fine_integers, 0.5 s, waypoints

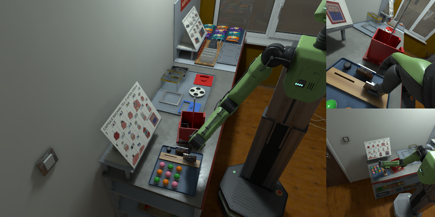R 373 -422 100, 9 -15 -98, -97 -25 -5, 36, tips 15 22 124, 23 72 125, 6 72 126, -10 40 66. Base. Camera 1169 -84 1210, -62 -40 -67, -53 85 -2
37275,-42243,9998,24192,-18833,2539,3561,1476,2159,12436,2345,7202,12539,630,7239,12568,-995,4046,6574,0,0,0

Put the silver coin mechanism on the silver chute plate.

38273,-41387,7542,24835,-18813,2345,3571,1489,2185,12438,2342,7158,12537,627,7195,12564,-997,4045,6584,3,0,1
